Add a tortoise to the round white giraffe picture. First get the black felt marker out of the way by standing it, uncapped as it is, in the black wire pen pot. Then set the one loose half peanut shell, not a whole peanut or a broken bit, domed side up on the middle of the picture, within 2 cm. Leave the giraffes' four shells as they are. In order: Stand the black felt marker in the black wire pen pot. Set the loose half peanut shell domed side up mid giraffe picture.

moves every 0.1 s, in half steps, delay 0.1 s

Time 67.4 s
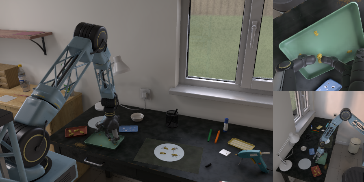C522 R452718581496600505441494580012t500481657i530621660m500516660r470622660e446549519

Rt500503501m500495500
Rt500503500m500495500
Rt500499500m500499499
Rt500500499i500501499m500496497r500500499
Ri500498501r500497502
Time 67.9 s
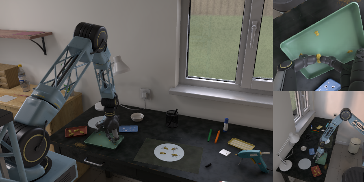C522 R452717581496600505441494580008t500482658i530621660m500513661r470622660e446549518

Rt500502499i500497502m500496498r500497503
Rt500502500i500498501r500499501
Ri500501499
Ri500503498r500499500
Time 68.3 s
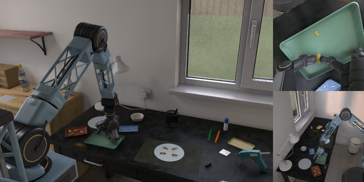C522 R452718581496600505441494580008t500482657i530613667m500513660r470616664e446550519

hold
hold
R500498500r500495504
R500494500r500493505
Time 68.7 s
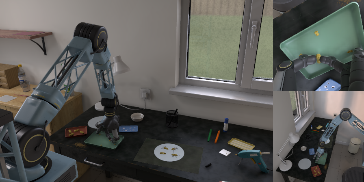C522 R452718581496600505441494580008t500482657i530615665m500513660r470615665e446549518

R500488500
R502478500m500496498r500499501
R511468496500498500500r500499500
R522460492500496500500
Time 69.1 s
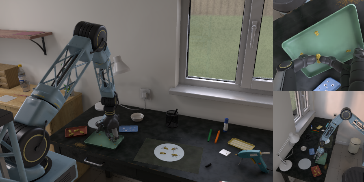C522 R452714581496600505441494580008t500482658i530616665m500513660r470610669e447546516

R540452483503492496500r500501499
R557446476507490493500r500499500
R573456469514484488500
R586470463517478485500
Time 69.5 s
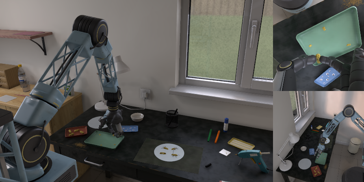C522 R460705578499600507437493577008t500482658i530616665m500513660r470609669e449540509

R591478462519476483500
R591480460522478482500
R593482461520478481500
R591486462515478485500
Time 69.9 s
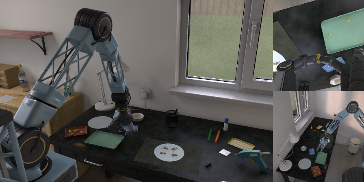C522 R482699569509597524422492563008t500482658i530616665m500513660r470607669e456532495

R586494467508478491500
R579502470500480498500e569516450
R579510472493482503500e569526456
R583516471484480507500e579542458
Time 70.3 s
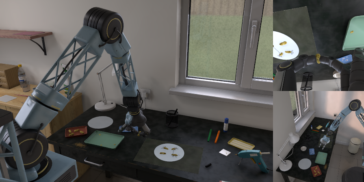C522 R500698562510595529413494549008t500482658i530616665m500512660r470607669e470535484

R592524466478478510500e587558459
R596526467475476514500e584568467
R591526470477478514500e573572479
R582524473480482510500e559568491
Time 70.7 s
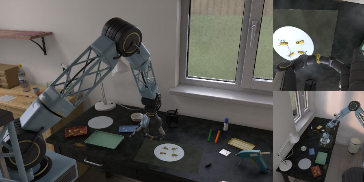C522 R519703554498599514406493535008t500482658i530616665m500512660r470607669e488549477

R572526475482484507500e545560498
R554528482489488504500e532550502
R543528486496494501500
R535526486498496500500
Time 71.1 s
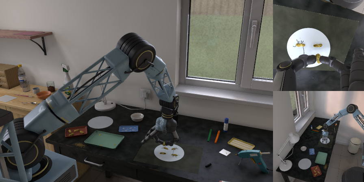C522 R533709549491600503404491525008t500482658i530616665m500512660r470607669e496560476

R527522489
hold
hold
R498498500t500503498m500497499r500501500
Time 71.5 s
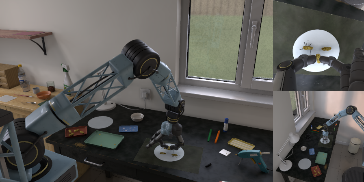C522 R537713547491600502403491524008t500482658i530616665m500512660r470607669e498563476

R500500500
hold
R500500500500498500500
hold
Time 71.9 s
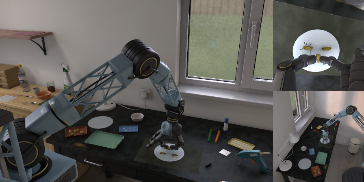C522 R537713547491600502403491524008t500482658i530616665m500513661r470608669e498563476

hold
hold
R498504500
R498508498
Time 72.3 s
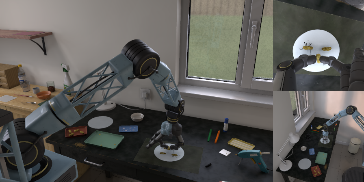C522 R537713547491600502403491523008t500482658i530616665m500513661r470608669e498564476

R501510496
R501508496
R500508498
R500508498
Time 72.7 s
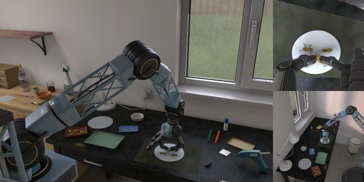C522 R537715546491600502403491523008t500482658i530616665m500513661r470608669e499564476

R500508498
R500508500
R500508500
R500508500
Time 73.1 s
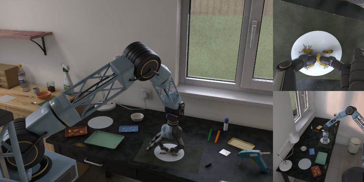C522 R537717546491600502403491523008t500482658i530616665m500513661r470608669e499565476

R500508500
R498506500
R498506500
R500506500
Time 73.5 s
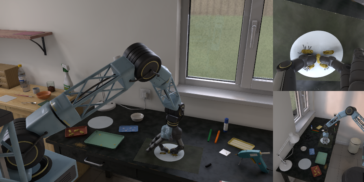C522 R537718546491600502403491523008t500482657i530616665m500513661r470608669e499567476

R500500500
hold
Rt500502500m500495498
hold
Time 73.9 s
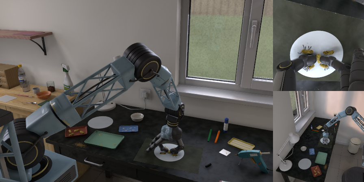C522 R537718546491600502403491523008t500482657i530616665m500513661r470608669e499567476

hold
hold
R500498500m500496497
Rt500501500m500498499
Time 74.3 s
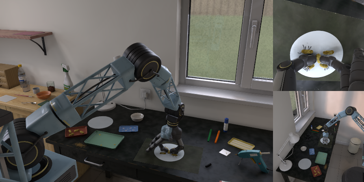C522 R537718546492600502403491523007t500482658i530616665m500513661r470608669e499567476

R500498500t500500499m500501500
R500498500t500499499
R500496500m500502500
R500492500t500497500i500503498m500504500r500505497
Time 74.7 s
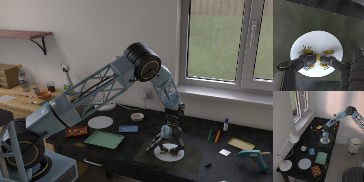C522 R537718546491600502403491523008t500482657i530616665m500514661r470608669e499566476

R500476500t500494500i500506495m500507499r500510493
R498460498502500498500t500491500m500509499r500512491
R489448492508500491500t500489500m500510499r500510492
R483442484513500484500t500488502i500505496m500511500r500507494
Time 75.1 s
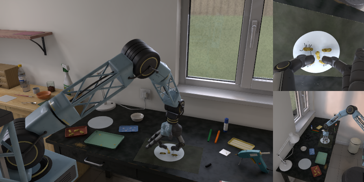C522 R537710545494600504403493523026t500474657i530620661m500523660r470620661e497559474

R474436477519500477500t500490501i500505496m500510500r500505496e458408453
R470432474523500474500t500494500e449402446
R466434473526500472500e433402465
R468440474523500474500t500499500i500502498
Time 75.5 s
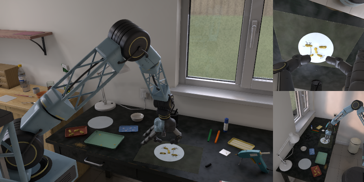C522 R532698541510598518403506523043t500465658i530623659m500532660r470625657e489544466

R473452481518500481500
R482466486513500486500
R493484493
R496494497
